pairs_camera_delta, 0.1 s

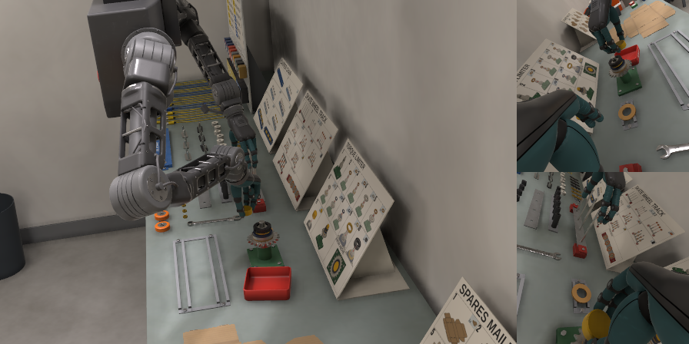R -34 102 1857, 9 91 41, 40 -41 82, 30, tips 15 22 124, 25 68 125, 6 66 125, -10 42 56. L -49 -42 2132, 10 91 41, -48 -32 82, 96, tips 15 12 123, 23 -106 124, 6 -106 125, -10 -40 66. Camera 1024, -9 -91 -41

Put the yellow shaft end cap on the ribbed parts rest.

R: position x=-48 y=+19 z=+22 rotation rx=+0.3 ry=+3.2 rz=+1.5 grip=-16 thumb thumb_x=+2 thumb_y=+29 thumb_z=-9 index index_x=-3 index_y=-17 index_z=-5 middle middle_x=+0 middle_y=-12 middle_z=-4 ring ring_x=+0 ring_y=+1 ring_z=+0 | L: position x=+0 y=+0 z=+0 thumb thumb_x=+0 thumb_y=+0 thumb_z=+0 index index_x=+0 index_y=+0 index_z=+0 ring ring_x=+0 ring_y=+0 ring_z=+0
